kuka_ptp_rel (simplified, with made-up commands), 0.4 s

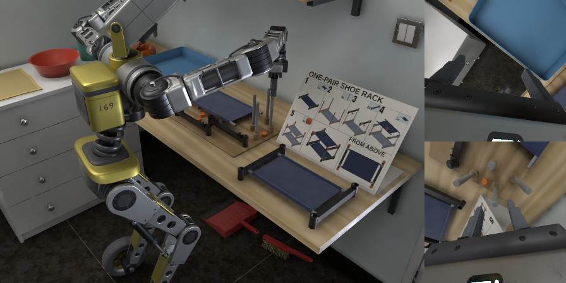R joints 108 18 -111 64 -68 84 -101, 553 -117 194, 0 0 -100, 60 80 0, 46. L joints 140 95 -113 94 74 -106 27, 343 593 262, 19 23 -96, 55 -83 -9, 110. Torso joints 347. Base. Camera -345 -1169 859, 43 72 -55, 85 -52 -1

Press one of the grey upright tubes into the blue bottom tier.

R: PTP_REL {A1 -3.99, A2 0.25, A3 -1.11, A4 1.24, A5 -2.44, A6 -4.29, A7 0.97}
L: PTP_REL {A1 0.03, A2 0.08, A3 0.04, A4 0.04, A5 -0.03, A6 -0.03, A7 -0.04}
